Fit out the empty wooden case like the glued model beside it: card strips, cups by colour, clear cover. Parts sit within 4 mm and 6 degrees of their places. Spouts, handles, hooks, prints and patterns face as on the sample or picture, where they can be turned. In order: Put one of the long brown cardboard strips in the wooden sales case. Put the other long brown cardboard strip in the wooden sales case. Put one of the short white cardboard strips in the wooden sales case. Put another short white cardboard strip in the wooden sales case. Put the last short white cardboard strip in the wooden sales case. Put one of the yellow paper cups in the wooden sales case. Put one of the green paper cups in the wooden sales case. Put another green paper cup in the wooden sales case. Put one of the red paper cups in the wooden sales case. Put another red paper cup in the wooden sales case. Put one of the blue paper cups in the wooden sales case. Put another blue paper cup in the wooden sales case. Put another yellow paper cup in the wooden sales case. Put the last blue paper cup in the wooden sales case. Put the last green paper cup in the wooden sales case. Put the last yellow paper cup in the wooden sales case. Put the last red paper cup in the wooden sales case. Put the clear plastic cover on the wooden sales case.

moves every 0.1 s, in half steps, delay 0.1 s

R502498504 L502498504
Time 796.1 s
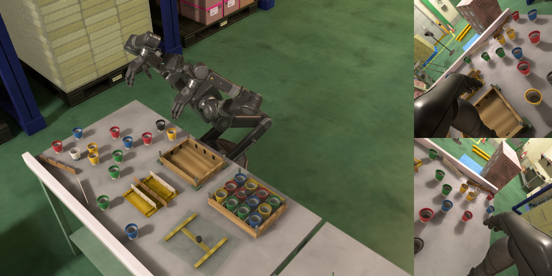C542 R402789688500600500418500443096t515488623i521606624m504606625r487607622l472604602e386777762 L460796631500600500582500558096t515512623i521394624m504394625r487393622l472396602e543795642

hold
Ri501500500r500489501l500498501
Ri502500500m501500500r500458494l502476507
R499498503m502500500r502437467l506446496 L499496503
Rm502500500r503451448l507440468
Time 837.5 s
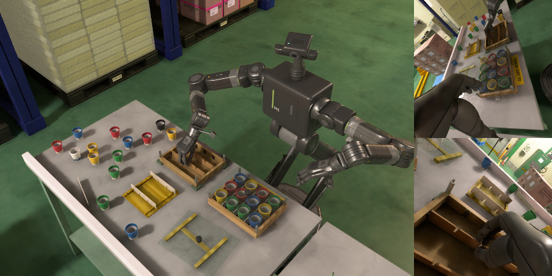C542 R463845594495600496431494428010t514534625i524559625m506559625r490542558l478541552e477801693 L593788504500600500594500467096t515512623i521394624m504394625r487393622l472396602e675772526

Rr500499505l500499503
Rt501500500r500500504
R499496503r500501503l500500502
R499486503r500500502
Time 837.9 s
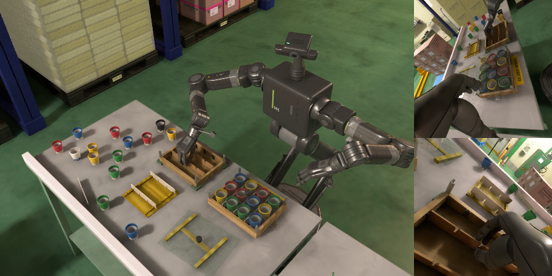C542 R463845594495600496431494428013t515533625i524561626m506561625r490540564l478540556e477801693 L593788504500600500594500467096t515512623i521394624m504394625r487393622l472396602e675772526

R499470503r500500502
R489454490502500504500l500500502
R472444471504500505500
R450448448505500506500
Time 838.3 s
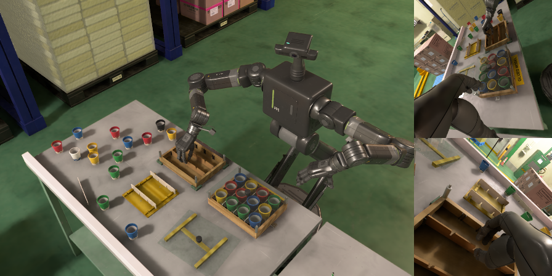C542 R462840593494600496431493428013t515533625i524561626m506561625r490540566l478540559e476799693 L593788504500600500594500467096t515512623i521394624m504394625r487393622l472396602e675772526

R435464433506502508500l501499501e486482421
R425480424506502508500
R421492421507502510500
R421500421506500508500
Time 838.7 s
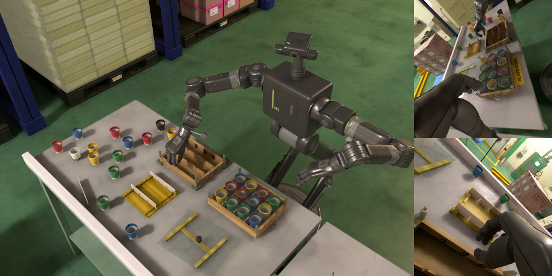C542 R450833580490599500431493428013t515533625i524561626m506561625r490540566l479539560e474796679 L593788504500600500594500467096t515512623i521394624m504394625r487393622l472396602e675772526

R425508424505500511500
R437514436504500509500
R454522455503500507500
R474522476
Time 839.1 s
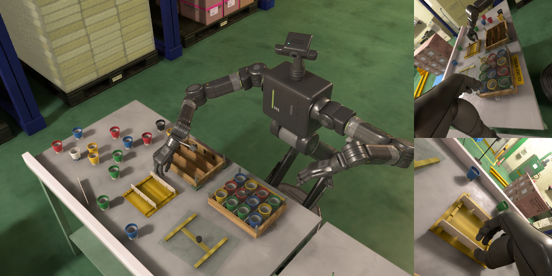C542 R437835567485599505431493428013t515533625i524561626m506561625r490540566l479539560e475795662 L592788504500600500594500467096t515512623i521394624m504394625r487393622l472396602e675772526

R488514492500500504500
hold
hold
hold
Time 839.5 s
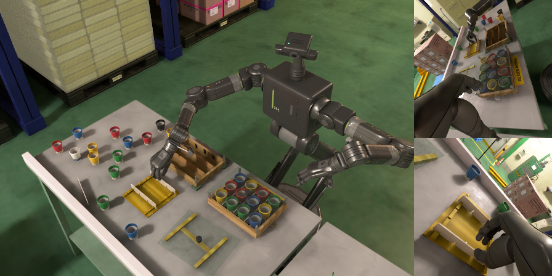C542 R434838565483598505431492428013t515533625i524561626m506561625r490540566l479539560e476796658 L592788504500600500594500467096t515512623i521394624m504394625r487393622l472396602e675772526

hold
hold
R503512503497502499500
R507526501
R507536501e503512501
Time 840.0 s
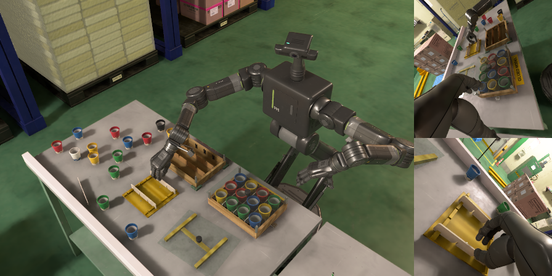C542 R434839565483598504431491428013t515533625i524561626m506561625r490540566l479539560e476797658 L592788504500600500594500467096t515512623i521394624m504394625r487393622l472396602e675772526

R503532501t500504500i500497500m500497500
R499526503t500506500i500494500m500495500
R499518503t500506500m500495500
R501510502t500506500i500494500m500495500
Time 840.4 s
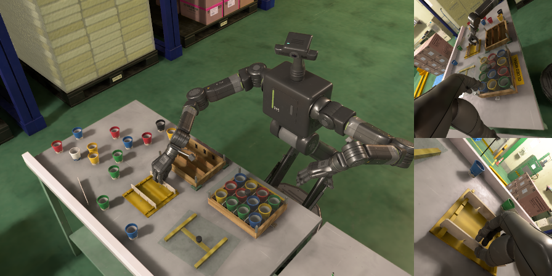C542 R435845565483598504431491428005t515537625i524557626m506557626r490540566l479539560e477799658 L592788504500600500594500467096t515512623i521394624m504394625r487393622l472396602e675772526

Rt500505500i500494500m500495500
Rt500503499i499498499m500499499
Rt501508497i498497498m500498498r500500499l500501498
Rt501511495i498496497m500497497r500500497l501500497
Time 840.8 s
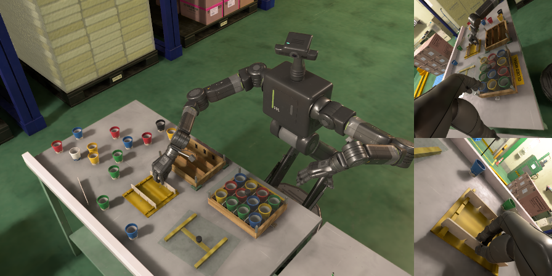C542 R435846564483598504431491429000t515539625i524553626m506554625r490540566l479539560e477799658 L593788504500600500594500467096t515512623i521394624m504394625r487393622l472396602e675772526

R499496503t502511496i499498498m500497499l501500497
R499476503i499497497r500500497l501500497
R499452503t501508498i499496498r500500497
R501438502i499495498r500500497l500500498
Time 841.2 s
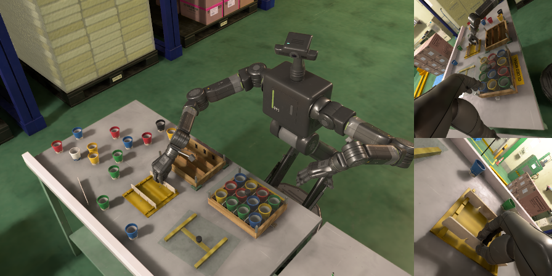C542 R435844564483598504431491428000t515541624i523554625m506555625r490540562l480539556e477799658 L592788504500600500594500467096t515512623i521394624m504394625r487393622l472396602e675772526

R502442504m500496498r500500497l500500498
R501460502
R499480503r500501497l500501498
R499494503
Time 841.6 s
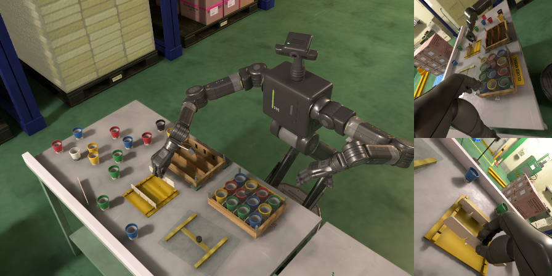C542 R435835564483598504431491428000t515541625i523554625m507554625r491540559l479539554e476795658 L592788504500600500594500467096t515512623i521394624m504394625r487393622l472396602e675772526

hold
Rr499501499l500501499
hold
hold
R502498504t502508497r500502499l500501499
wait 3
R501488508500490500500
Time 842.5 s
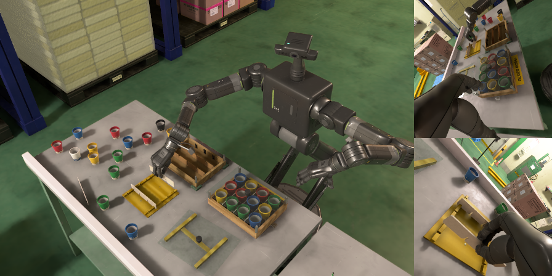C542 R435835565483598504431491429000t515541624i523554625m507554625r490543556l478542551e476795658 L592788504500600500594500467096t515512623i521394624m504394625r487393622l472396602e675772526

R506480513500480500500
R510472526500470500500
R518474536500462500500
R521478547501456502500e489488568
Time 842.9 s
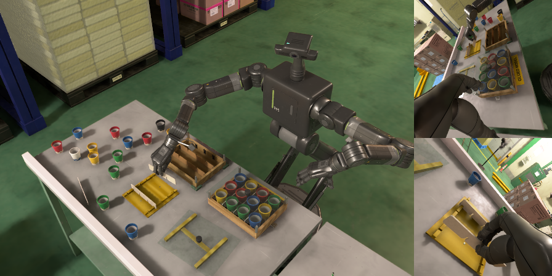C542 R436832566483598503438491422000t515541624i523554625m507554625r490543556l478542551e475794662 L592788504500600500594500467096t515512623i521394624m504394625r487393622l472396602e675772526

R525484550501454502500e491488572
R524488553501454502500
R525492552500454500500
R523494551500456500500
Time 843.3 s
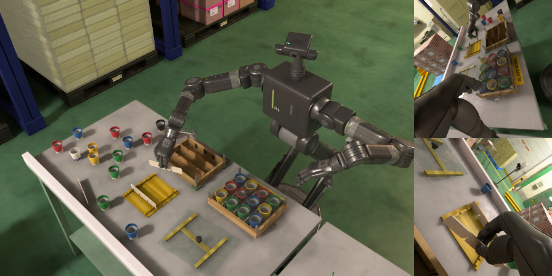C542 R440829575481598498463491407000t515541624i523554625m507554625r490543556l478542551e473792675 L592788504500600500594500467096t515512623i521394624m504394625r487393622l472396602e675772526

R523494551500456500500
R524496553501454502500
R524498553501454502500
R524500553501454502500
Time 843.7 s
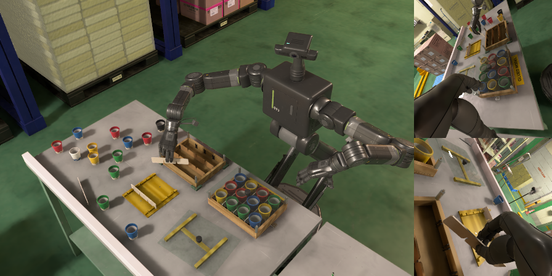C542 R445828584482598493491491401000t515541624i523554625m507554625r490543556l478542551e474792686 L592788504500600500594500467096t515512623i521394624m504394625r487393622l472396602e675772526

R523500551501456502500
R525502550501454502500
R522500549500454500500
R523504551500454500500
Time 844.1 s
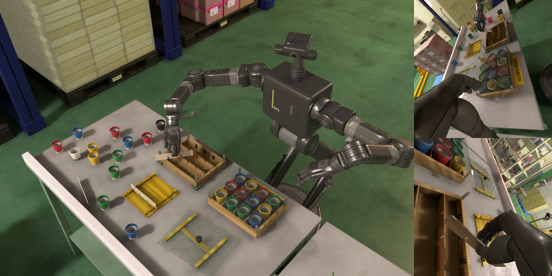C542 R449828593483598488520492402000t515541624i523554625m507554625r490543556l478542551e475793694 L592788504500600500594500467096t515512623i521394624m504394625r487393622l472396602e675772526

R523504551500456500500i500496499m499496498
R523508551499456503500
R522510549499454503500
R519518546499454503500
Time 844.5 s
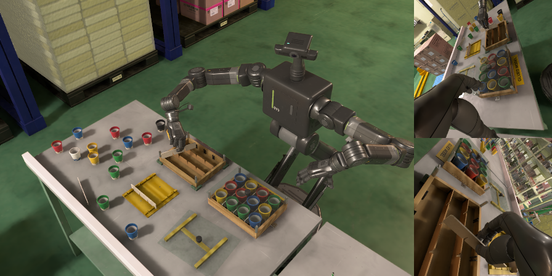C542 R454829602486598483547492412000t515541624i524555626m506554625r490543556l478542551e477793699 L592788504500600500594500467096t515512623i521394624m504394625r487393622l472396602e675772526

R519522542500456500500e504502509
R514524531500464500500
R508522518500474500500
R503516507500486500500
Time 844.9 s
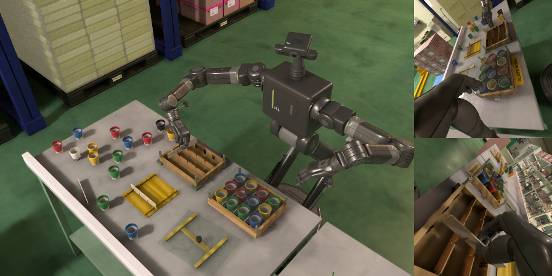C542 R458833609490597479570492429000t515541624i524555626m506554625r490543556l478542551e478794702 L592788504500600500594500467096t515512623i521394624m504394625r487393622l472396602e675772526

R501506502500494500500
hold
hold
hold
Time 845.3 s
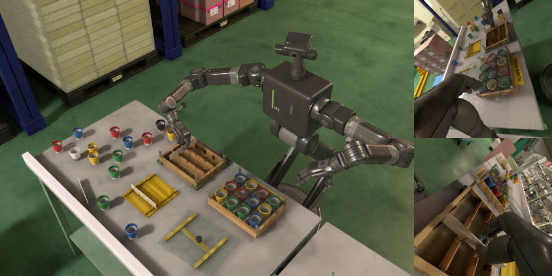C542 R458835610492597478574492433000t515541624i524555626m506554625r490543556l478542551e478795701 L592788504500600500594500467096t515512623i521394624m504394625r487393622l472396602e675772526

hold
hold
R497500499
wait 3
R502500504501500502500
R502504504
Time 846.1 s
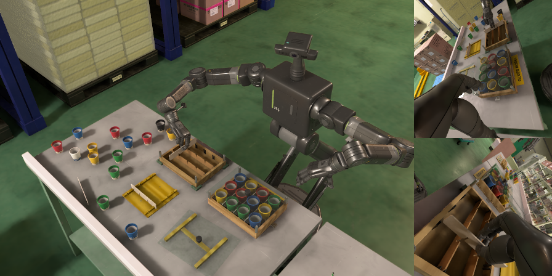C542 R458835610492597478574492433000t515541624i524555626m506554625r490543556l478542551e478795701 L592788504500600500594500467096t515512623i521394624m504394625r487393622l472396602e675772526

R502508504
R499512503
R499514503
R501514502
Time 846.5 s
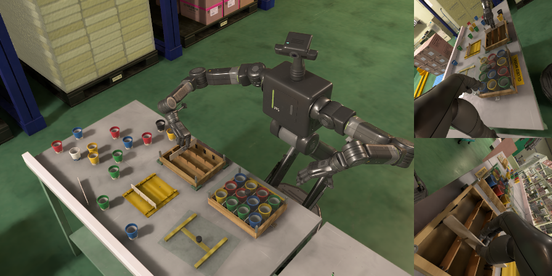C542 R458837610491597479574493433000t515541624i524555626m506554625r490543556l478542551e478795701 L592788504500600500594500467096t515512623i521394624m504394625r487393622l472396602e675772526

R500514500
R500512500
R500508500
Rt500508498i498495498m500497499
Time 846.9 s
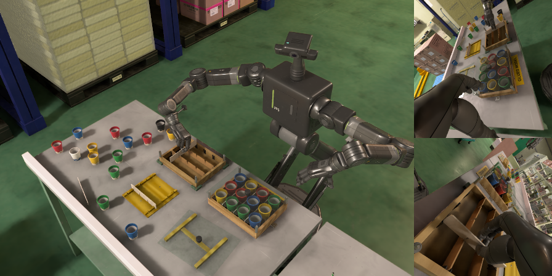C542 R458840610491597479574493433000t515541624i524555626m506554625r490543556l478542551e478797701 L592788504500600500594500467096t515512623i521394624m504394625r487393622l472396602e675772526

hold
hold
R498502501502500499500t502512495i499493497m499495497
R498506501t502516493i498491496m499493496
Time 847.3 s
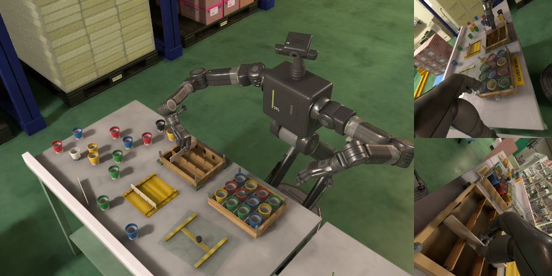C542 R458840610491597479574493433000t515541625i523554626m506554625r490543556l478542551e478797701 L593788504500600500594500467096t515512623i521394624m504394625r487393622l472396602e675772526

R498510501501498497500
R498512501t502516494m500493497
R498514501
R499514503
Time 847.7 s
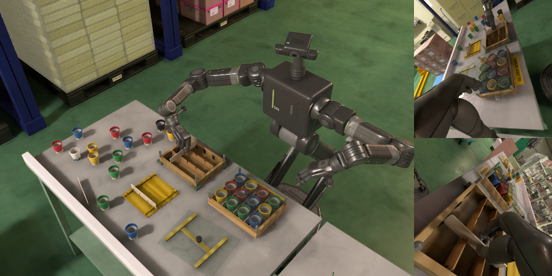C542 R458841610492598479575492434000t515541624i523554625m506554625r490543556l478542551e478797700 L593788504500600500594500467096t515512623i521394624m504394625r487393622l472396602e675772526

R501514502
R501514502
R499514503
R499516503
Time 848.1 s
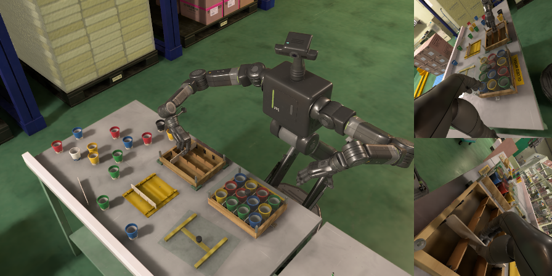C542 R458843610492598479575492434000t515541624i523554625m506554625r490543556l478542551e478798700 L593788504500600500594500467096t515512623i521394624m504394625r487393622l472396602e675772526

R498510501
hold
hold
Rt502512496i499493498m499495498
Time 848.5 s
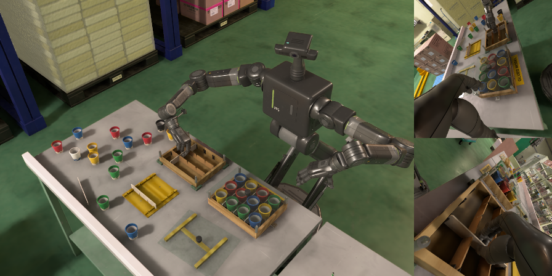C542 R458846610492598479575492434000t515541624i523554625m506554625r490543556l478542551e478799700 L593788504500600500594500467096t515512623i521394624m504394625r487393622l472396602e675772526

Rt501504499i500498499m500498499
Rt500499500i500501500m500501500
Rt500499500m500501500
Rt500498500i499502500m500502500
R501498502t500498500i500502500m500502500
Rt500495500i500505500m500505500r500499501l500499501
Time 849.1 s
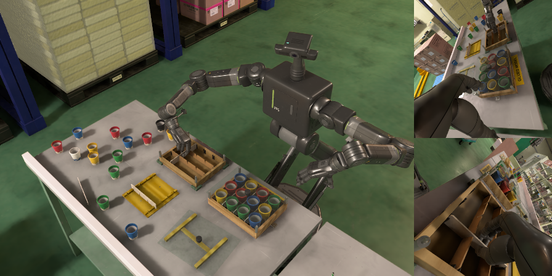C542 R458846610492598479575492434002t515539624i523556625m506556625r490543556l478542551e478799700 L593788504500600500594500467096t515512623i521394624m504394625r487393622l472396602e675772526

Rt500495500i500504500r500499502
R500498500r500498506l501498505
Rr500499504l500499503
Rr500498504l501499505
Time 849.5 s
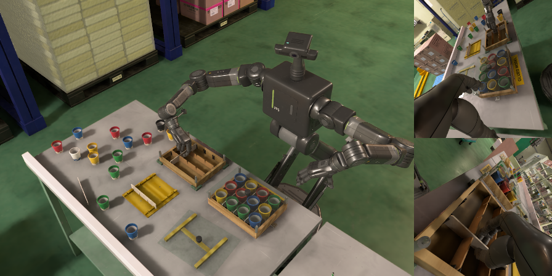C542 R458846610492598479575492434012t515534624i523561625m506560625r490541559l478540553e478799700 L592788504500600500594500467096t515512623i521394624m504394625r487393622l472396602e675772526

Rt500499500r500498503l500499504
R500494500r500499503l501499504
R500478500500502500500r500500502
R498464501500506500500
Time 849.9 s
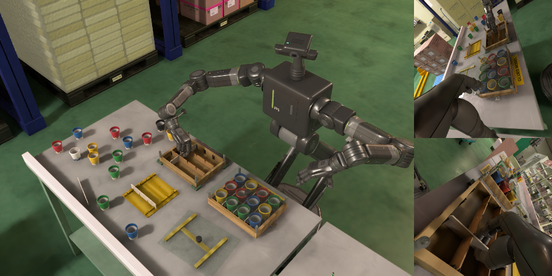C542 R458846610492598480575492434013t515533624i523561625m506561625r490539564l479539559e478799700 L592788504500600500594500467096t515512623i521394624m504394625r487393622l472396602e675772526

R494458496500518500500r500501501
R489464490500530500500r500501501
R484472483500540500500
R480480480499542498500e500486509
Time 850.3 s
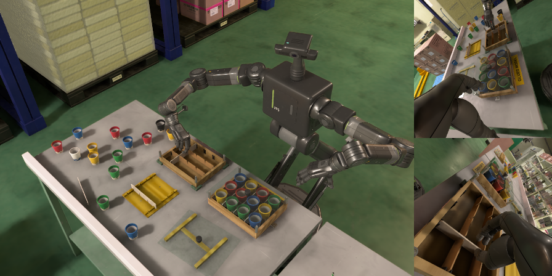C542 R457839609490598481568492427013t515533624i523561625m506561625r490540565l479539559e478797702 L592788504500600500594500467096t515512623i521394624m504394625r487393622l472396602e675772526

R479484477499544498500e498486505
R476486476499544498500e496486500
R477488473500544500500
R474490472500544500500
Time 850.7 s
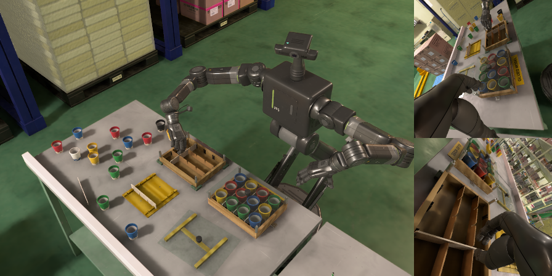C542 R453836605486598484545492411013t515533624i523561625m506561625r490540566l479539560e478794703 L592788504500600500594500467096t515512623i521394624m504394625r487393622l472396602e675772526

R474492472500542500500
R474492472499542498500
R475492474499542498500
R475494474499544498500
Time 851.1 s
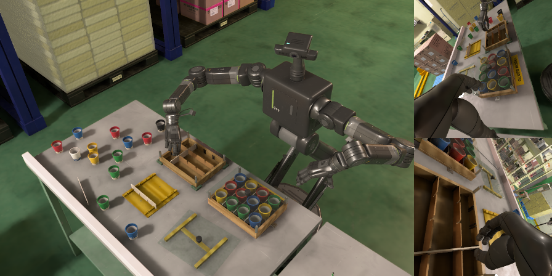C542 R448834600483598488519492402013t515533624i523561625m506561625r490540566l479539560e477793700 L592788504500600500594500467096t515512623i521394624m504394625r487393622l472396602e675772526

R475494474500544500500
R475494474500544500500
R475494474500544500500
R474494472498544501500
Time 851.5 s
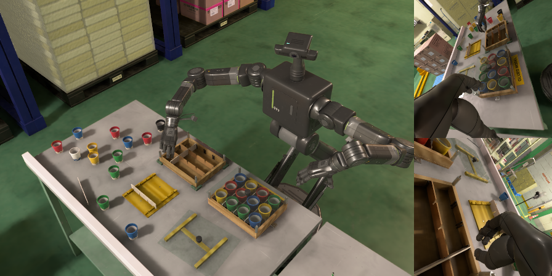C542 R443834595481598494491492401013t515533624i523561625m506561625r490540566l479539560e476793696 L592788504500600500594500467096t515512623i521394624m504394625r487393622l472396602e675772526

R473494473497544499500
R473496475499544498500
R473496475499544498500
R474496472500544500500e494496452
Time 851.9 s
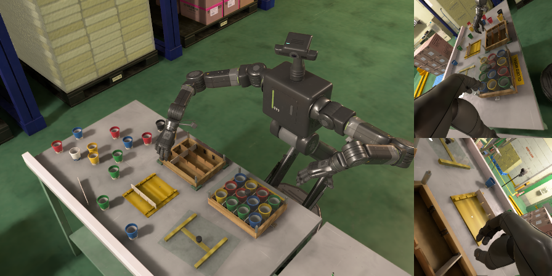C542 R438833590481598498464491407013t515533624i523561625m506561625r490540566l479539560e474794689 L592788504500600500594500467096t515512623i521394624m504394625r487393622l472396602e675772526

R473496473498544501500e495496450
R473496475498542501500
R473498475500542500500
R475496474500542500500
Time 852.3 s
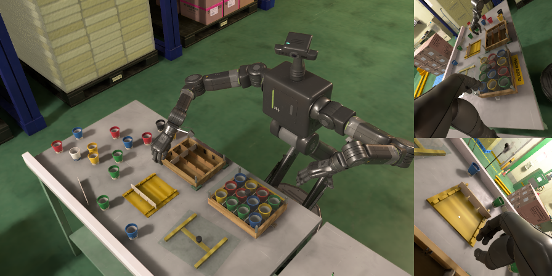C542 R433833585481598503439491421013t515533624i523561625m506561625r490540566l479539560e473794680 L592788504500600500594500467096t515512623i521394624m504394625r487393622l472396602e675772526

R474496472500544500500
R473498475498544501500
R473498475498544501500
R473498475500542500500
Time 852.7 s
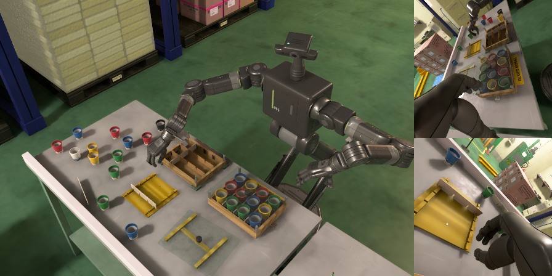C542 R428832580483598508420491441013t515533624i523561625m506561625r490540566l479539560e474794668 L592788504500600500594500467096t515512623i521394624m504394625r487393622l472396602e675772526

R473498475500542500500
R473498475500542500500
R474500476498542501500
R474500476498542501500
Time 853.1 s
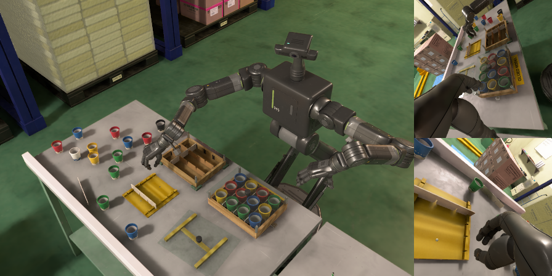C542 R423832575486598512407491465013t515533624i523561625m506561625r490540566l479539560e476793654 L592788504500600500594500467096t515512623i521394624m504394625r487393622l472396602e675772526

R479504483498534501500
R486504489498524501500
R494504496498514501500
R498502501500506500500
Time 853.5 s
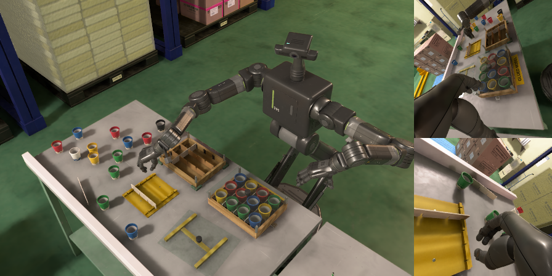C542 R419833571489598514401491487013t515533624i523561625m506561625r490540566l479539560e481791641 L592788504500600500594500467096t515512623i521394624m504394625r487393622l472396602e675772526

hold
hold
hold
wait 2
R502496504
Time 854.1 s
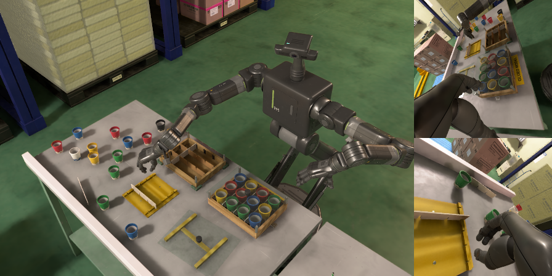C542 R419834571490598514401491490013t515533624i523561625m506561625r490540566l479539560e482791639 L592788504500600500594500467096t515512623i521394624m504394625r487393622l472396602e675772526

hold
hold
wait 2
B499495504
B498487511
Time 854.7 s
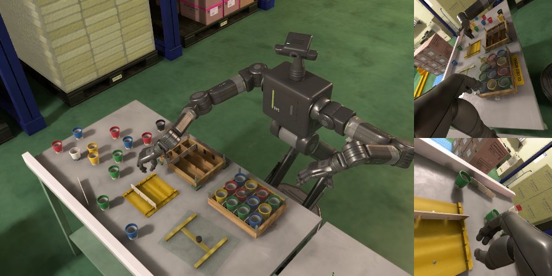C542 R419833571490598514401491490013t515533624i523561625m506561625r490540566l479539560e481791640 L592788504500600500594500467096t515512623i521394624m504394625r487393622l472396602e675772526

B497477520
B496469527
R497500508 B495460534
B494452541
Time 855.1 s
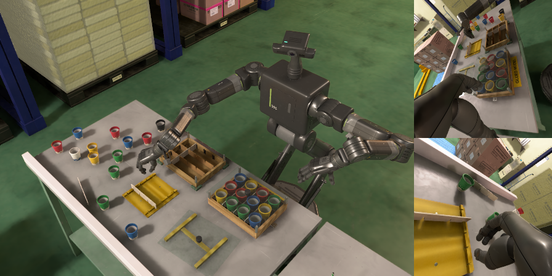C542 R418833569489598514402491485013t515533624i523561625m506561625r490540566l479539560e477791641 L595789510500600500596500471096t515512623i521394624m504394625r487393622l472396602e676771537

B494444548
B493439553
B493434557
B493430560
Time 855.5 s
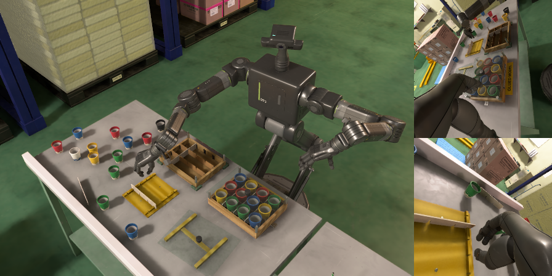C542 R416833565487598512404491472013t515533624i523561625m506561625r490540566l479539560e465791644 L599788530500600500599500484096t515512623i521394624m504394625r487393622l472396602e676771566

B493427562
B493427563
B493427563
B493427563
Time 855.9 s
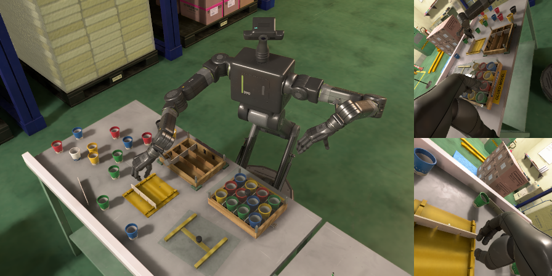C542 R414833560486599510410491458013t515533624i523561625m506561625r490540566l479539560e448791645 L599788553500600500600500499096t515512623i521394624m504394625r487393622l472396602e670772605

B493430560
B493434557
B494440552
B494445547
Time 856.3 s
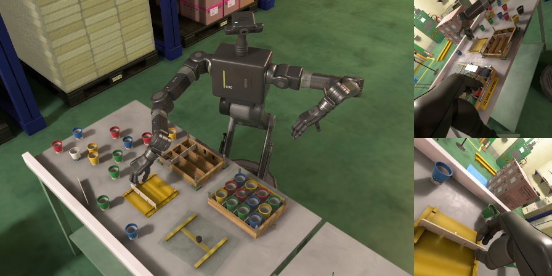C542 R413833552484599507420491441013t515533624i523561625m506561625r490540566l479539560e432791642 L596788581500600500598500518096t515512623i521394624m504394625r487393622l472396602e657772641

B494452541
B495461534
B496469527
B497478519
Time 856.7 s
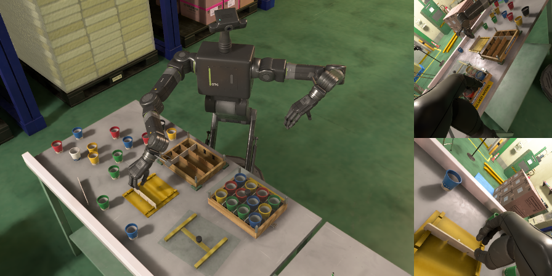C542 R412834547484599505427491432013t515533624i523561625m506561625r490540566l479539560e421791639 L591788598501600500595499530096t515512623i521394624m504394625r487393622l472396602e644772666

B498488511
hold
hold
hold
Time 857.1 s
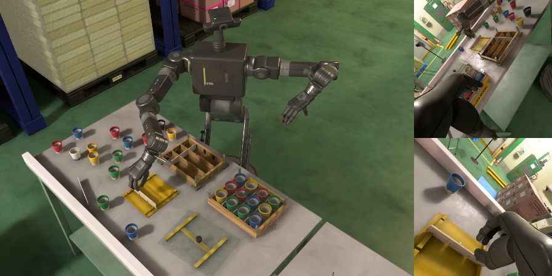C542 R413834546483599504430491429013t515533624i523561625m506561625r490540566l479539560e418791638 L589788603501600500594499534096t515512623i521394624m504394625r487393622l472396602e640772673

hold
hold
hold
hold
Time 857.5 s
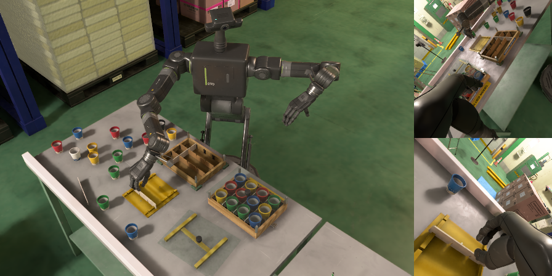C542 R413833545483598504430491429013t515533624i523561625m506561625r490540566l479539560e418791638 L590788603500600500594500534096t515512623i521394624m504394625r487393622l472396602e640772673

hold
hold
R504514498500498500500
R506532495
